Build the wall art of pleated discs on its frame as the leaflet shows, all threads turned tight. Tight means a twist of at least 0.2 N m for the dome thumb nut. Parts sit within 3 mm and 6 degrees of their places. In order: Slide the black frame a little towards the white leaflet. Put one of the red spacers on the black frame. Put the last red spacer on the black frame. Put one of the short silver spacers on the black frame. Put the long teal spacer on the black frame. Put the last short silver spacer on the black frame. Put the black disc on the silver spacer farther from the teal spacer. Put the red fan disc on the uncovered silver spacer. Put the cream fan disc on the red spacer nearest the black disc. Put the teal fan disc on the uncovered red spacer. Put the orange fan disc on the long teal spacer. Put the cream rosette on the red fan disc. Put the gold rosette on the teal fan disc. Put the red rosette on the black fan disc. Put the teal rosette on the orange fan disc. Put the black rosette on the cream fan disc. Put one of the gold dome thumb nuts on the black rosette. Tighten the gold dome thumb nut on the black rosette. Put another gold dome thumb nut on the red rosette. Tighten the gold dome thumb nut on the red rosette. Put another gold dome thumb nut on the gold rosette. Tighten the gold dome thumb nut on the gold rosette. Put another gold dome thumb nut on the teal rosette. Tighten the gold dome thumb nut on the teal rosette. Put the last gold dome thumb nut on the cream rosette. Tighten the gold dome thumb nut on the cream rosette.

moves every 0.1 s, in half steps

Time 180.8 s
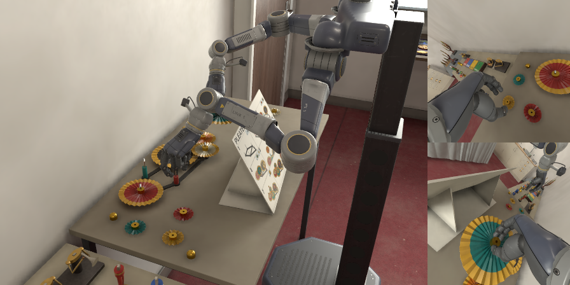C530 R506690633500600500492500400017t515530624i524562626m506561625r490543556l478542551e570622697 L471687525499600500583501555034t515478625i524429625m507429625r490460566l479461560e555651492

hold
hold
hold
hold
B501505500
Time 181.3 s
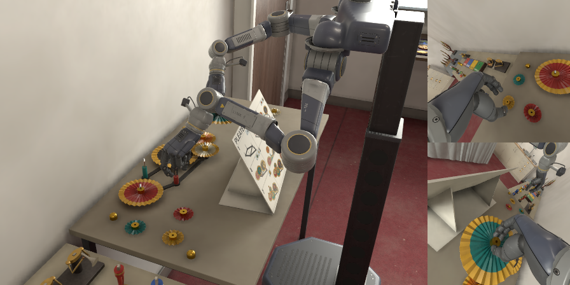C530 R506690633500600500492500400017t515530624i524562626m506561625r490543556l478542551e570622697 L471687525499600500583501555034t515478625i524429625m507429625r490460566l479461560e555651492

B503515500
B506526500
B508535500
B509543500
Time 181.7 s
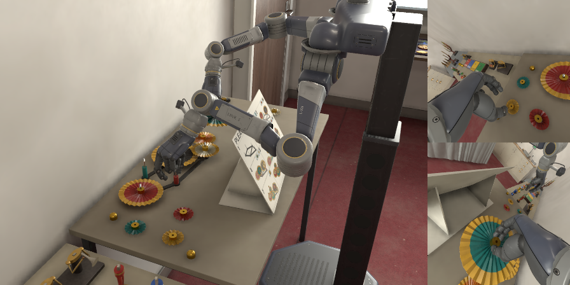C530 R500690626500600500492499400017t515530624i524562626m506561625r490543556l478542551e564622689 L465686518499600499583501555034t515478625i524429625m507429625r490460566l479461560e549651484

B510550500
B511555499
R504496499 B512557499
B512557500
